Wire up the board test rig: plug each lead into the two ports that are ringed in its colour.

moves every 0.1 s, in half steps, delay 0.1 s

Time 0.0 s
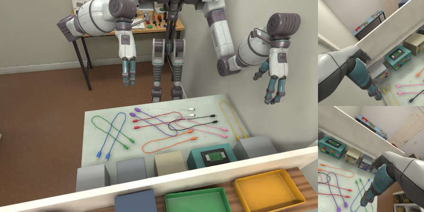C550 R474634410500600500506500400119t521486652i530630654m506630655e385629492 L617634390500600500494500600119t521513652i530370654m506370654e614673479

hold
Li499500500m500502500
Li497500500m500524498
Li494500500m500554482
Li493500499m502567454
Lm503550448
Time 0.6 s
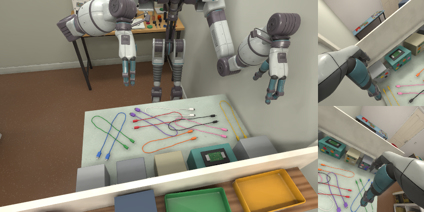C550 R474634410500600500506500400119t521486652i530630654m506630655e385629492 L617634390500600500494500600103t521514652i526371653m506410646e614673479

Lm502523462
Lm501506484
Lm500502492
Lm500500494
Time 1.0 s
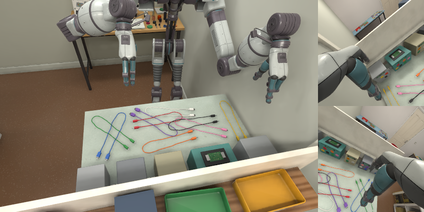C550 R474634410500600500506500400119t521486652i530630654m506630655e385629492 L617634390500600500494500600083t521514652i522375654m508446599e614673479

Ri499500500m500498500
Ri497500500m500476498
Ri494500500m501446482
Ri493500499m502433454
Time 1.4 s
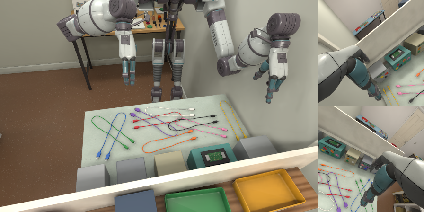C550 R474634410500600500506500400116t521486652i528629654m506616654e385629492 L617634390500600500494500600083t521514652i522375654m508446593e614673479

Rm502450448
Rm502477462
Rm501494484
Rm501498492
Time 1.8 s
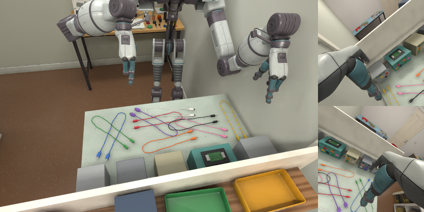C550 R474634410500600500506500400084t521486652i522626654m508555600e385629492 L617634390500600500494500600083t521514652i522375654m508446593e614673479

Rm500500494
B500499500
B501497501
B502494502
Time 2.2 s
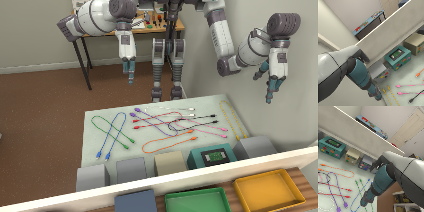C550 R474634410500600500506500400083t521486652i522625654m508554593e385629492 L617634390500600500494500600083t521514652i522375654m508446593e614673479

B503490502
B503486503
B504482503
B505479505
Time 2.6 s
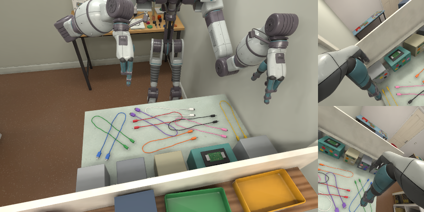C550 R471634408500600501506501400084t521486652i522625654m508555593e382629490 L614634390499600500493500600083t521514652i522375654m508446593e611673478

B506477505
B507474506
B507472506
B508469507
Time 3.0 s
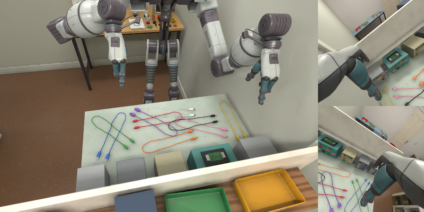C550 R464634404500600500508500400084t521486652i522625654m508555593e374629486 L607634388500600500492500600083t521514652i522375654m508446593e604673477

B508467507
B509464508
B510462508
B510461509
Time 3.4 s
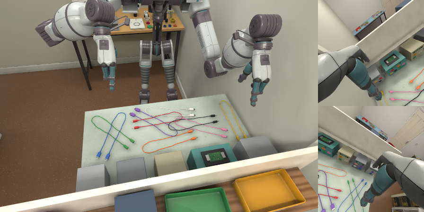C550 R454634399500600500510500401084t521486652i522625654m508555593e363629478 L597634385500600500490500599083t521514652i522375654m508446593e593673474

B510460509
B511459509
B511458509
B511457509
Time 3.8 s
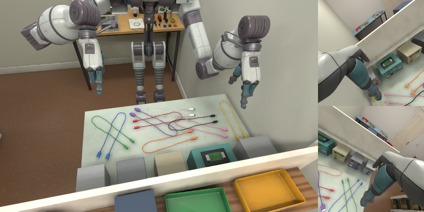C550 R443634392500600500512500401084t521486652i522625654m508555593e350629469 L586634382500600500487500599083t521514652i522375654m508446593e579673471

B511457510
B511458510
B511458509
B511459509
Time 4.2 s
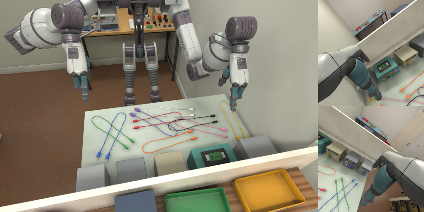C550 R430634384500600501515500401084t521486652i522625654m508555593e336629459 L574634378500600500485500599083t521514652i522375654m508446593e565673467

B510460509
B510461509
B509462508
B509464508
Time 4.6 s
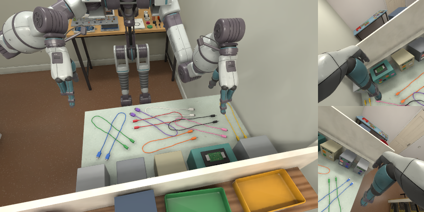C550 R420634376500600501518501402084t521486652i522625654m508555593e323629449 L563634374500600500482500598083t521514652i522375654m508446593e552673462

B509467507
B508469507
B507472506
B506474506
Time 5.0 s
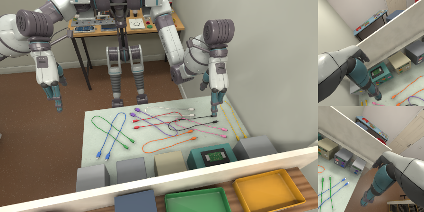C550 R410634370500600501520501402084t521486652i522625654m508555593e312629440 L554634370500600500480500598083t521514652i522375654m508446593e541673458

B506477505
B505480504
B505483504
B504486503
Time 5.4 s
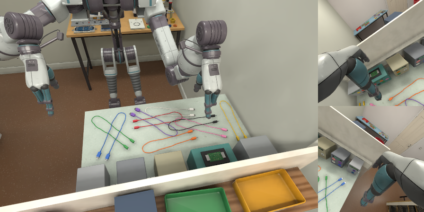C550 R404634366500600501521500402084t521486652i522625654m508555593e304629434 L548634368500600500479500598083t521514652i522375654m508446593e533673456

B503490502
B501494501
B500497501
hold
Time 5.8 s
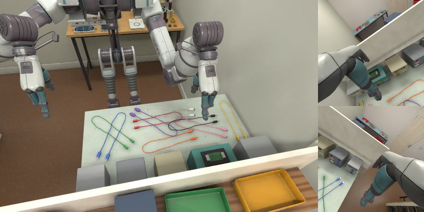C550 R402634363500600501521501402084t521486652i522625654m508555593e301629431 L545634367500600500478500598083t521514652i522375654m508446593e529673454

hold
hold
hold
hold
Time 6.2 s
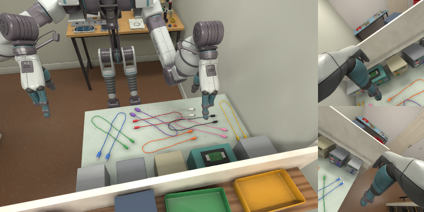C550 R402634364500600500522500402084t521486652i522625654m508555593e301629431 L546634367500600500478500598083t521514652i522375654m508446593e529673454

hold
hold
hold
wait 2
E513492
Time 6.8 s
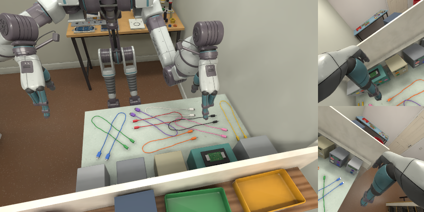C550 R402634364500600500522500402084t521486652i522625654m508555593e301629431 L546634367500600500478500598083t521514652i522375654m508446593e529673454

E535478
E556464
E559462
hold
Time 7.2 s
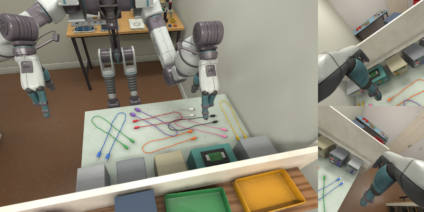C550 R402634364500600501522500402084t521486652i522625654m508555593e301629431 L546634367500600500478500598083t521514652i522375654m508446593e529673454

hold
hold
hold
hold
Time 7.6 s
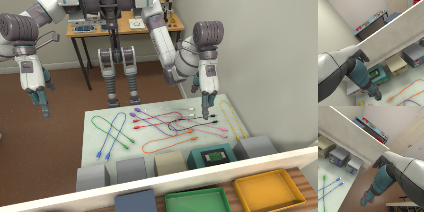C550 R402634364500600501522500402084t521486652i522625654m508555593e301629431 L546634367500600500478500598083t521514652i522375654m508446593e529673454

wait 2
R491514501502504490500t500502501i499497501 L488518510t500498501i499503501e510516519
R483528500501510479500t500505501i499494500 L473536520t500495501i499506500e518532539
R474538501502514471500t500509501i500491500 L458558531499500502500t500491501i500509500e503552550
R474534501502516467500t500511501i500491499 L449562539499500504500t500489501i500509499
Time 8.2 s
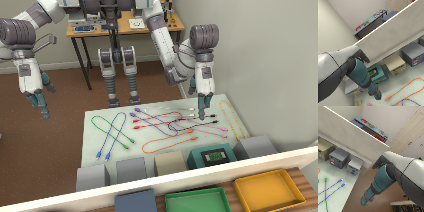C550 R401638364509600501517500401078t522489652i521619656m508555593e298631435 L543639370500600500478500598077t522511652i521381656m508446593e531676458

R474536501502516467500t500512501 L441576544500500506500t500488501
R476538502500516466500i500495499 L438584545500498506500i500505499e491566576
R478536500500516466500t500504498i500493500 L438586547500498506500t500496498i500507500e495564581
R480536503498516465500t500506499i500490500 L439586550t500494499i500510496e481564580
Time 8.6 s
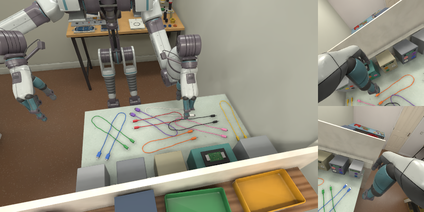C550 R396644364532595500506498400060t522502654i522611654m508555593e287633448 L530654378497600498477501597060t522498654i522389654m508446593e527689470

R480536503498518465500t500508499i500489500 L437588549500500506500t500492500i501511491e456566578
R476538502498518465500t500510500i500489500 L435586548500500506500t500491499i502510486e478556588
R476540502496518466500t500511500i500489500 L435588548500500506500t501490493i503509485e497548595
R478540502495516468500t500512500i501489500 L437588549500500504500t501489486i502509490e490544595
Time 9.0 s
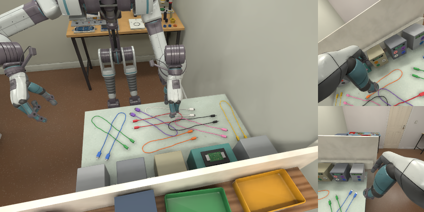C550 R393651364553585494493497400045t522511653i522598655m508555593e278631462 L518672388493600497477501597043t522489653i523404643m508446593e522702487

R482538504493516467500t500511500i501489500 L437588549500500506500t502489482i502510495
R480536503494518466500t500510500i501494500 L437586549500498506500t501492486i501510498
R479540505494518466500t500510500i500496500 L435588548500498506500t501492492i501506499e460538596
R480540503493518467500t500509500i500496500e483486541 L436586546500500506500t500491498i500505500e495524599
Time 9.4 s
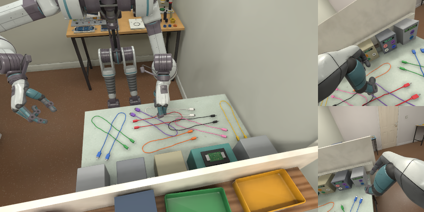C550 R390658364569570483480496402026t522524653i523587655m508554593e271625475 L505689398490599497476500597024t524476635i526416635m508446593e517711506

R483538504492516471500t500501500i500495500m500500499e489502534 L435586548500500506500t500491499i500503500e501518599
R488534504492514476500t501513497i502482496m500500497e494524532 L439588548
R490524503495508485500t500501500i500499500m501500500e502534524 L439588548500498506500t500498500
R492512499i500501500m500500501e503528514 L438584545498498506500t500499500
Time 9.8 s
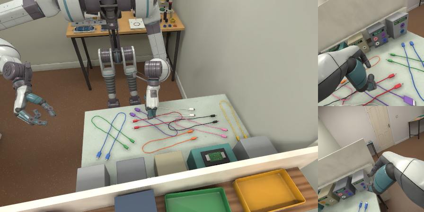C550 R387665364579555472470496405011t522534652i524575653m508554591e268625482 L492707407487599497475500597013t524466633i526419635m508446593e515716526

Rt499497501i498509502e502514505 L444576541498500506500t500499500
Ri499504501 L452570537t500501500i500502500
L464554527t501496498i501506498m500500497
Ri500501500 L473542520499500502500t501500500i500501500m501500500
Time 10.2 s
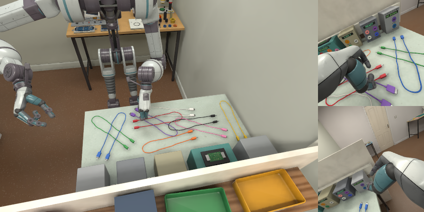C550 R386665364579554472469496405016t521532653i523583655m508554593e268628484 L481722415484599496475500597012t524466633i526420635m508446593e507718543

L484524513t500498500i500498500
L493510506m500500502
hold
L500502500
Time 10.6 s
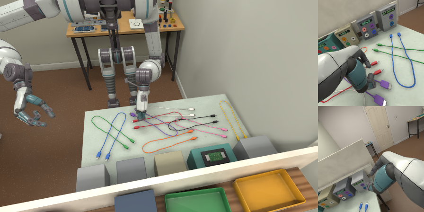C550 R386665364579554472469496405016t521532653i523583655m508554593e268628484 L478726417483598495475500597010t524464633i526420635m509446593e504718549

hold
hold
hold
L504512500
L511524500500498500500
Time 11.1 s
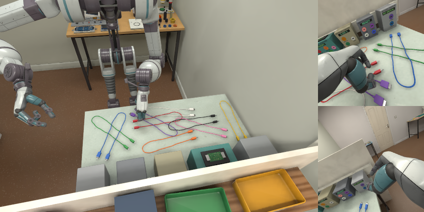C550 R386666364579554472469496405016t521532653i523583655m508554593e268629484 L478726417483598495475500597010t524464633i526419635m508446593e504718549

L515534501
L515536501500498500500
L510536502
L506534502
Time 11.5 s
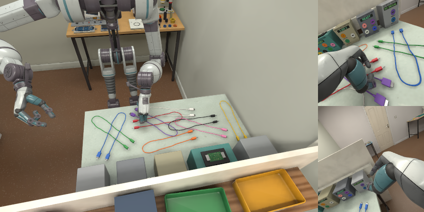C550 R386666364579554472469496405016t521532653i523583655m508554593e268629484 L481733417483598496474500597010t524464633i526419635m508446593e505718552

L502526501
L500520500
L500512500
L500510500t500500501
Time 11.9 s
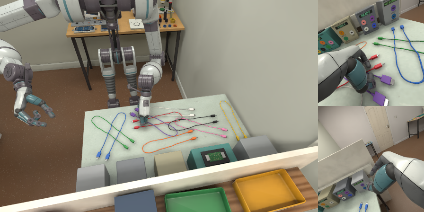C550 R386665364579554472469496405016t521532653i523583655m508554593e268628484 L481737418483598495474500597010t524463632i526419635m508446593e505717554

hold
hold
L493506495i500500501
L484502492t500499501i500501500m500500499
L474502488t500496500i500503499m500500496e489502485
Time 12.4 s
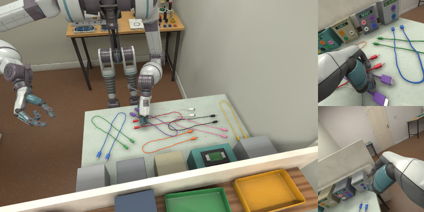C550 R386666364579554472469496405016t521532653i523583655m508554593e269629484 L481737417483598495474500597010t524464632i526420635m508446593e505717554

L469502486t501501501i500500501m500500499e505500481
L471502487t501502502m500500501e518498479
L474502490t501504502i500498501e520498482
L483504494e510498491
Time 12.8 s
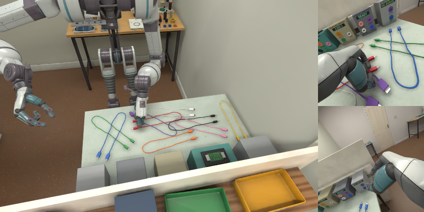C550 R386666364579554472469496405016t521532653i523583655m508554593e269629484 L476737415483598495474500597008t524462632i526421635m508446592e506718550

L493506497t501503502e503500497
Li499499500
hold
Lt501498501i500503500
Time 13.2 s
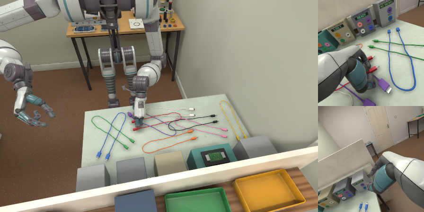C550 R386666364579554472469496405016t521532653i523583655m508554593e269629484 L474737414483598495474500597010t524463633i526420635m508446593e507717549

Lt501496501i501505500
hold
Lt500502500i500505500
L498506499i500505500
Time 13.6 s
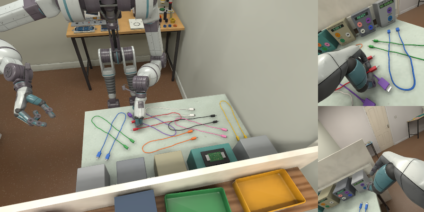C550 R386665364579554472469496405016t521532653i523583655m508554593e269629484 L474737414483598495474500597005t524461633i527424635m508446593e507717549

hold
Li500504500
Li500504501
Li500504501
